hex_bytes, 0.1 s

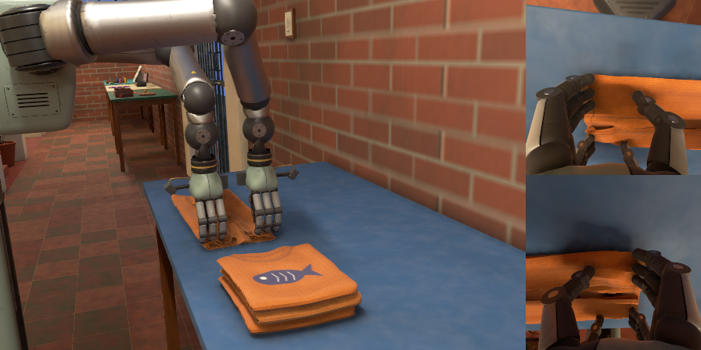R -21 413 1195, -1 100 -1, 33 0 -94, 55, tips 0 -37 145, 23 36 147, 0 36 147, -23 36 147. L -148 414 1155, 0 100 1, -32 -1 95, 56, tips 0 38 145, 23 -36 147, 0 -36 147, -23 -36 146. Base. Camera 445, -1 24 97, 100 4 0

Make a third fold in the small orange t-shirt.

8007FF8278008008008E08008008008008008008008008008008008008018038268008008008E6800800800800800800800800800800800800800800800
